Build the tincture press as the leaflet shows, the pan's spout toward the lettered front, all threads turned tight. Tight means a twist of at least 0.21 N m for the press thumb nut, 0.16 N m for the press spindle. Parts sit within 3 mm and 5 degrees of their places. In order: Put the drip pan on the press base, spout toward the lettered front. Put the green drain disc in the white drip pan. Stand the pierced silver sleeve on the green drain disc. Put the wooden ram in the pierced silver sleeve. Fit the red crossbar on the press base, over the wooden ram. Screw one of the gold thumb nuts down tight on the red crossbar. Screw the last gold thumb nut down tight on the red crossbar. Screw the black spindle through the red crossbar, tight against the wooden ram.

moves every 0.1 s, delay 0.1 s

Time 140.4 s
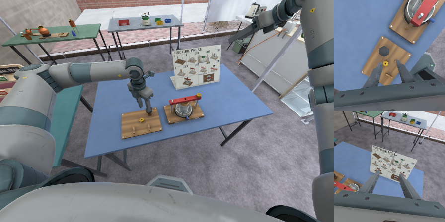C553 R592561416464571561586500551071e631562306 L465638352501600501589500454052e382569327

L481543494500483501500
L491533496
L496523498500496500500
L499513499
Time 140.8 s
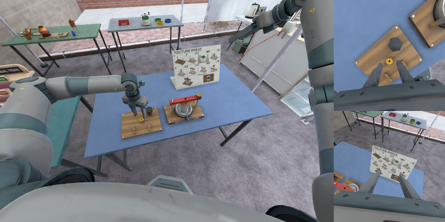C553 R592561416464571561586500551071e631562306 L459652350500600500596500472052e378575323

L500508499
L500504499
hold
hold
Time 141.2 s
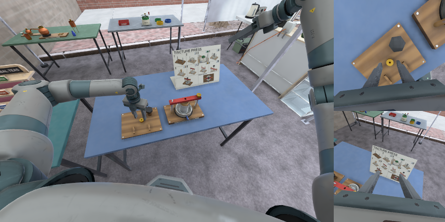C553 R592561416464571561586500551071e631562306 L458655350500600500596500473052e379576323

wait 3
L501499499
hold
L501499499
hold
hold
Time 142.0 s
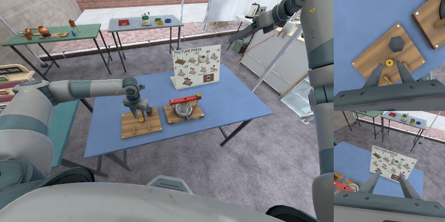C553 R592561416464571561586500551071e631562306 L459655350500600500596500473052e379576323

L501506499
L502513499
L501517498
L501516499
L500512499
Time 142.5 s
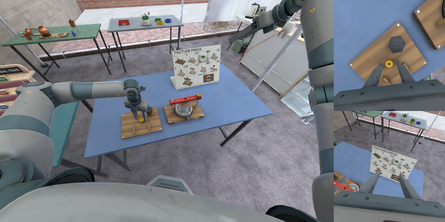C553 R592561416464571561586500551071e631562306 L459660350500600500596500473052e380579323

L500508499
L500504499
hold
hold
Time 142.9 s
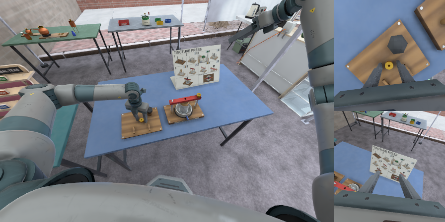C553 R592561416464571561586500551071e631562306 L459663350500600500596500473052e380580323

hold
L500499499501500500471
hold
hold
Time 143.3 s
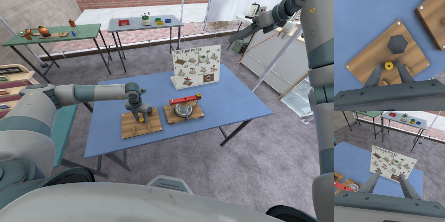C553 R592561416464571561586500551071e631562306 L459663350500600500596500473029e380580322

hold
L500497499
L500491499500500500493
L501482500500499500504e501488504
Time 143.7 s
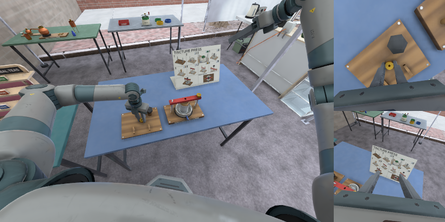C553 R592561416464571561586500551071e631562306 L459662350500600500596500473029e380580322

L506468501500494500500e505484508
L513455503500487500500
L523449505500477500500
L532449509499469500500
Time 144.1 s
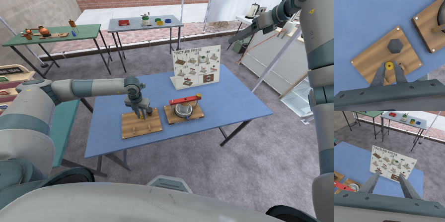C553 R592562416464571561586500551071e631562306 L463650351500600501599500487029e382575326

L540453511499461500500
L545457513499456500500
L549461513500452500500e547488528
L550463514500450500500
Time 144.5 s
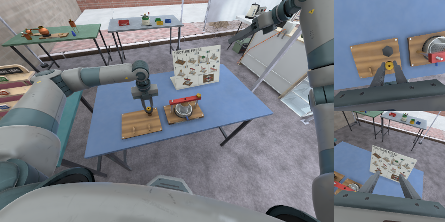C553 R592562416464571561586500551071e631562306 L478634356500600500593500537029e396571335

L552466514501449500500
L552468515501448500500
L552472515501449500500
L549476514500451499500
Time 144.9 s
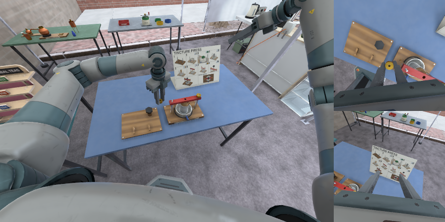C553 R592562416464571561586500551071e631562306 L496623361500600500554500584029e414567343

L542486511500458499500
L532495509501466499500
L519505505501479500500
L509510502501489500500
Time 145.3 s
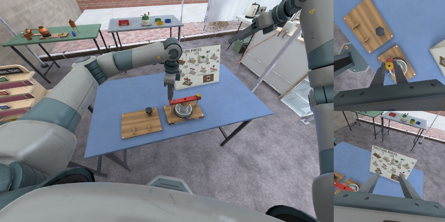C553 R592562416464571561586500551071e631562306 L509620365500600500513500599029e427566346

L502511500
L500508500500499499500
L499504499
hold
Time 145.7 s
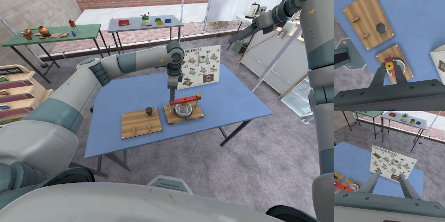C553 R592562416464571561586500551071e631562306 L510624366500600500509500600029e427568346

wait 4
L498499499
hold
hold
hold
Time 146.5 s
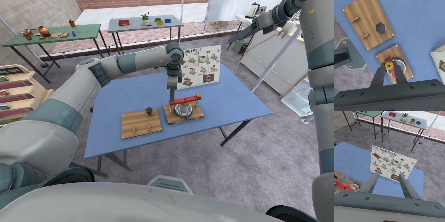C553 R592562416464571561586500551071e631562306 L510624366500600500510500600029e427568346

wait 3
L499500499
L499501499
L500502499
L500503499
L500504498
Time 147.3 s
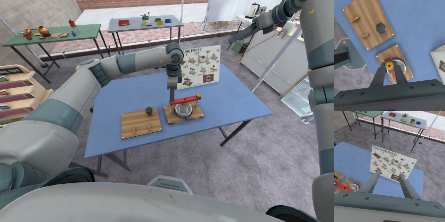C553 R592562416464571561586500551071e631562306 L510625366500600500510500600029e427569346

L500505498
L500505499
L499505499
L499505499
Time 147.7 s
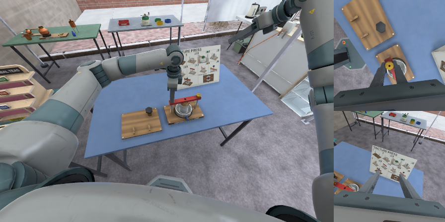C553 R592562416464571561586500551071e631562306 L510627365500600500510500600029e427570346

L499505499
L499504499
L499504499
hold
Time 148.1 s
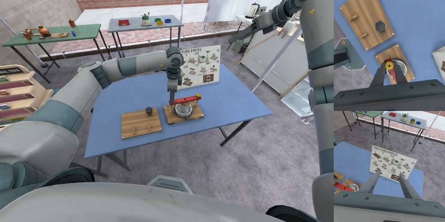C553 R592562416464571561586500551071e631562306 L510629365500600500510500600029e427571346

L499503499
hold
L499499499
hold
hold
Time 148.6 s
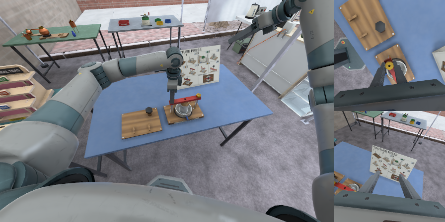C553 R592562416464571561586500551071e631562306 L510629366501600500510500600029e427571346

hold
hold
hold
L499499499500523500500
L499499499500545500500
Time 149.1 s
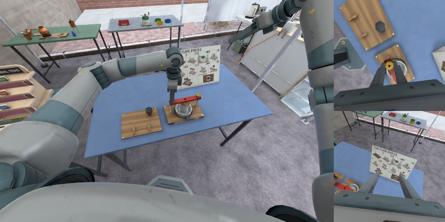C553 R592562416464571561586500551071e631562306 L510629365501600500511500599029e427571346

L499499499500562500500
L499499499501566500500
L499499499501567500500
L499499499501567500500
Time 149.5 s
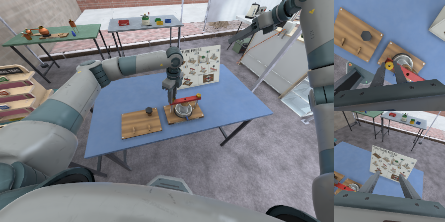C553 R592562416464571561586500551071e631562306 L510629365501600500573500568029e427568346

L499499499500567500500
L499499499500567500500
L499499499501567500500
L499499499501567500500
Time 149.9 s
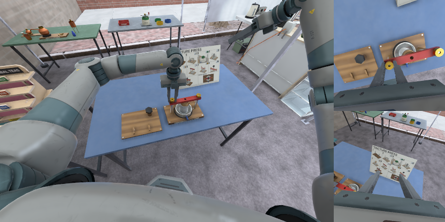C553 R592562416464571561586500551071e631562306 L510629365500600500600500493028e427566346

L499499499501567500500
L499499499500567500500
L499499499500567500500
L499499499501567500500
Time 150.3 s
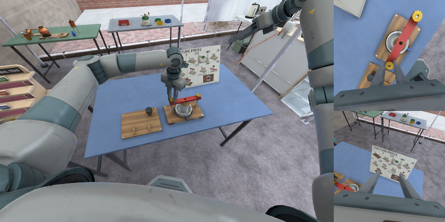C553 R592562416464571561586500551071e631562306 L510629365500600500564500423028e426564347

L499499499501567500500
L499499499501568500500
L499499499501568501500
L499499499501567501500
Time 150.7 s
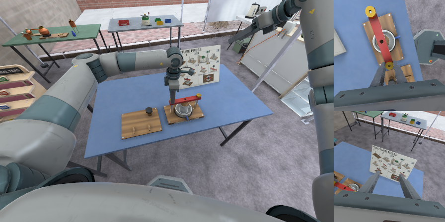C553 R592562416464571561586500551071e631562306 L510629365501600500487500401028e426562347

L499499499501567501500
L499499499501567500500
L499499499501567500500
L499499499500567500500
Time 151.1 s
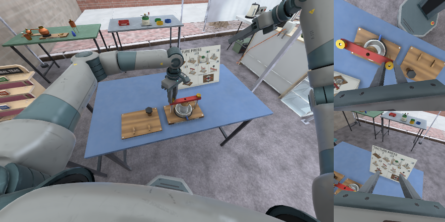C553 R592562416464571561586500551071e631562306 L510629365500600500419500442028e426561347

L499499499501567500500
L499499499501567500500
L499499499501567500500
L499499499500567500500
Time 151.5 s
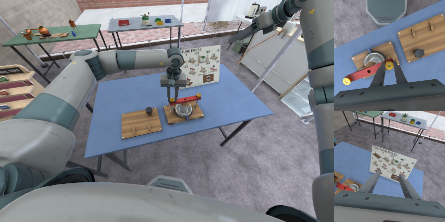C553 R592562416464571561586500551071e631562306 L510629365500600501402500519028e426559347

L499499499500568500500
L499499499500564500500
L499499499500545500500
hold
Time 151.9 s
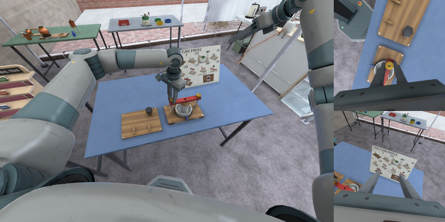C553 R592562416464571561586500551071e631562306 L510629365501600500445500583028e426559347

hold
hold
hold
L499499499501501500511
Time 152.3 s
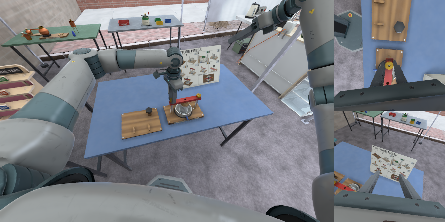C553 R592562416464571561586500551071e631562306 L510629365501600500454501589028e426558347

hold
hold
hold
L499499499500487500500e504497501
